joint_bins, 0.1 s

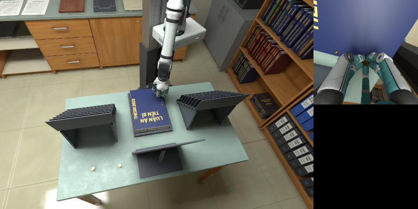R joints 45 31 131 -1 18 -167, 325 -266 77, 0 0 -100, -53 85 0, 16, tips 0 -16 146, 15 -5 146, 10 13 146, -9 13 145, -15 -5 146. Torso joints 753. Base. Camera 865 -737 978, -44 37 -82, 55 83 8

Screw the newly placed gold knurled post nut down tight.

128 128 129 127 126 166 1 128 128 128 128 128 128 128 128 128 128 128 128 128 128 128 128 128 128 128
